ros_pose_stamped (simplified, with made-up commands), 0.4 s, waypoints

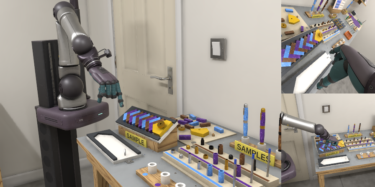R 463 -126 1029, 0 0 -100, 100 0 0, 72, tips 15 -12 123, 15 105 124, 6 44 75, -10 40 69, -22 38 65. Base. Camera 1246 -856 1295, -64 74 -22, 76 65 -4
pose: {position: {x: 0.4633, y: -0.1260, z: 1.0293}, orientation: {x: -0.707, y: -0.707, z: 0.001, w: 0.000}}
gripper: {position: 0.0717}
thumb: {thumb_x: 0.0152, thumb_y: -0.0122, thumb_z: 0.1230}
index: {index_x: 0.0154, index_y: 0.1051, index_z: 0.1239}
middle: {middle_x: 0.0063, middle_y: 0.0438, middle_z: 0.0752}
ring: {ring_x: -0.0102, ring_y: 0.0396, ring_z: 0.0688}
little: {little_x: -0.0217, little_y: 0.0381, little_z: 0.0648}
base: {forward: 0.0000, left: 0.0000, turn_left: 0.000}

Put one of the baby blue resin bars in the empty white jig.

pose: {position: {x: 0.4865, y: -0.0970, z: 1.0231}, orientation: {x: -0.672, y: -0.740, z: 0.001, w: 0.000}}
gripper: {position: 0.0544}
thumb: {thumb_x: 0.0152, thumb_y: -0.0003, thumb_z: 0.1240}
index: {index_x: 0.0154, index_y: 0.0929, index_z: 0.1250}
middle: {middle_x: 0.0063, middle_y: 0.0438, middle_z: 0.0745}
ring: {ring_x: -0.0102, ring_y: 0.0406, ring_z: 0.0658}
little: {little_x: -0.0213, little_y: 0.0386, little_z: 0.0602}
base: {forward: -0.0003, left: -0.0006, turn_left: 0.000}
